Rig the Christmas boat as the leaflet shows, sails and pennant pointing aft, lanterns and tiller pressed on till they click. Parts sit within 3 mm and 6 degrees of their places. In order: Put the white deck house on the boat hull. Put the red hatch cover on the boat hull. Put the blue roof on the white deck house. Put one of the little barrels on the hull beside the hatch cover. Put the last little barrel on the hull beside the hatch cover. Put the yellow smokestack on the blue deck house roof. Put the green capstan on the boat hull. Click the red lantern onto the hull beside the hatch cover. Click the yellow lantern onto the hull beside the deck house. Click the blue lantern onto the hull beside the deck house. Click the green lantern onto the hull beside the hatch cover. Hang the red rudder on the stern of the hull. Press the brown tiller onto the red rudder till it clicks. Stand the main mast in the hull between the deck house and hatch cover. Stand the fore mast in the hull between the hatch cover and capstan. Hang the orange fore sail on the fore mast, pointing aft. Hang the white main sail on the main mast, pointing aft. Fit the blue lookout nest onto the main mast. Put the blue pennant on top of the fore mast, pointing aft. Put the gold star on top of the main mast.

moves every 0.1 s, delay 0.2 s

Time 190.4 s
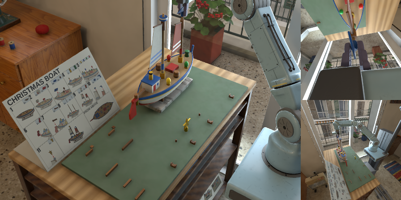C541 R536677589500600502418499558014e583631522

R500505500
R500506500
R500506500
R500505500
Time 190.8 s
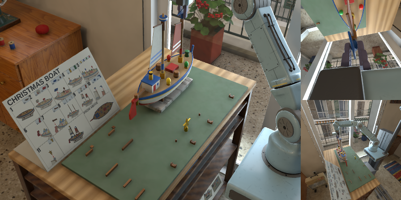C541 R536679589500600502418499557014e583631522

hold
R500500500
hold
hold
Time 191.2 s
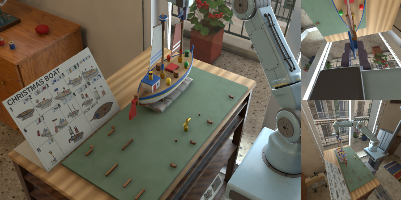C541 R536681589500600502418499557014e584631522

hold
hold
hold
R500500500500500500510
R500500500500500500509
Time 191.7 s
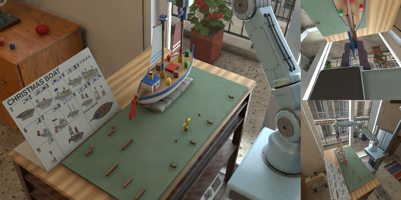C541 R536681589500600502418499557014e584631522

hold
R502500499
R503498498
R502487498
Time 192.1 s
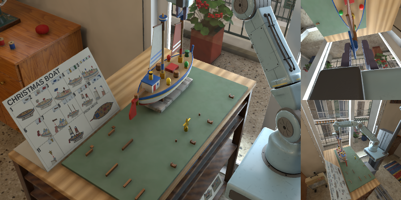C541 R536681589500600502418499557023e584631522

R501474499
R501464497
R503463493501500499500
R507481485502500498500
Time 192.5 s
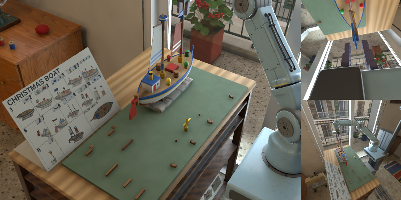C541 R537673589500600502418499557023e584630521

R510501478
R512515473502500499500
R512522472503500498500
R512526470503500498500
